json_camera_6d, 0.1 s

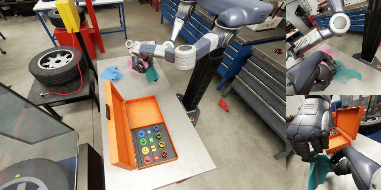R 15 -195 1033, 72 62 32, -35 72 -59, 0, tips 17 43 123, 24 56 125, 5 53 124, -11 43 56, -22 42 51. L 60 -224 975, 25 65 72, -21 76 -62, 0, tips 13 -43 123, 23 -57 124, 6 -58 125, -10 -43 56, -22 -42 51. Base. Camera 817, -1 -63 -77
{"right": {"position": [0.015, -0.195, 1.033], "rotation": [0.595, -0.315, -0.740, -0.355, 0.723, -0.593], "gripper": 0.000, "thumb": [0.017, 0.043, 0.123], "index": [0.024, 0.056, 0.125], "middle": [0.005, 0.053, 0.124], "ring": [-0.011, 0.043, 0.056], "little": [-0.022, 0.042, 0.051]}, "left": {"position": [0.060, -0.224, 0.975], "rotation": [0.945, -0.007, -0.327, -0.208, 0.759, -0.617], "gripper": 0.000, "thumb": [0.013, -0.043, 0.123], "index": [0.023, -0.057, 0.124], "middle": [0.006, -0.058, 0.125], "ring": [-0.010, -0.043, 0.056], "little": [-0.022, -0.042, 0.051]}, "base": [0.000, 0.000, 0.000]}

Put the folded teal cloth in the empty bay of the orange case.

{"right": {"position": [0.020, -0.194, 1.035], "rotation": [0.562, -0.317, -0.764, -0.387, 0.715, -0.582], "gripper": 0.000, "thumb": [0.018, 0.065, 0.112], "index": [0.021, 0.043, 0.120], "middle": [0.006, 0.043, 0.119], "ring": [-0.010, 0.043, 0.055], "little": [-0.021, 0.041, 0.051]}, "left": {"position": [0.059, -0.225, 0.973], "rotation": [0.938, -0.002, -0.347, -0.225, 0.757, -0.613], "gripper": 0.000, "thumb": [0.019, -0.066, 0.112], "index": [0.021, -0.046, 0.120], "middle": [0.006, -0.046, 0.119], "ring": [-0.010, -0.043, 0.055], "little": [-0.022, -0.042, 0.051]}, "base": [0.000, 0.000, 0.000]}
